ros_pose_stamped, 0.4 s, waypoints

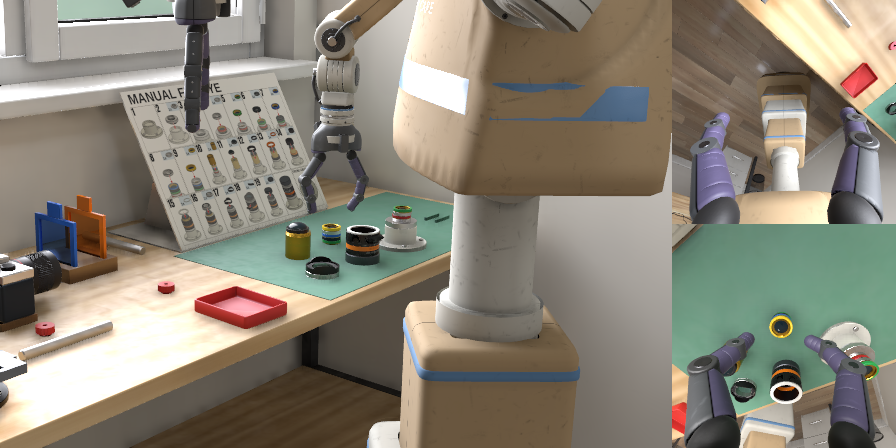R 151 -678 73, 0 0 -100, -95 -32 0, 59, tips 0 -43 146, 0 32 147. L 347 -13 351, 0 0 -100, 0 -100 0, 126, tips 0 75 146, 0 -74 147. Base. Camera 260 1179 546, -6 -96 -26, -100 5 3
right_pose: {position: {x: 0.1506, y: -0.6777, z: 0.0732}, orientation: {x: 0.812, y: -0.583, z: -0.001, w: 0.001}}
right_gripper: {position: 0.0587}
right_thumb: {thumb_x: 0.0000, thumb_y: -0.0433, thumb_z: 0.1463}
right_index: {index_x: 0.0000, index_y: 0.0320, index_z: 0.1465}
left_pose: {position: {x: 0.3473, y: -0.0129, z: 0.3509}, orientation: {x: -1.000, y: 0.000, z: 0.000, w: 0.000}}
left_gripper: {position: 0.1261}
left_thumb: {thumb_x: 0.0000, thumb_y: 0.0746, thumb_z: 0.1460}
left_index: {index_x: 0.0000, index_y: -0.0740, index_z: 0.1466}
base: {forward: 0.0000, left: 0.0000, turn_left: 0.000}

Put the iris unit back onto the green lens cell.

right_pose: {position: {x: 0.1526, y: -0.6778, z: 0.0532}, orientation: {x: 0.815, y: -0.579, z: 0.003, w: 0.001}}
right_gripper: {position: 0.0466}
right_thumb: {thumb_x: 0.0000, thumb_y: -0.0348, thumb_z: 0.1463}
right_index: {index_x: 0.0000, index_y: 0.0249, index_z: 0.1456}
left_pose: {position: {x: 0.3469, y: -0.0128, z: 0.3509}, orientation: {x: -1.000, y: 0.000, z: 0.000, w: 0.000}}
base: {forward: 0.0006, left: 0.0004, turn_left: 0.001}
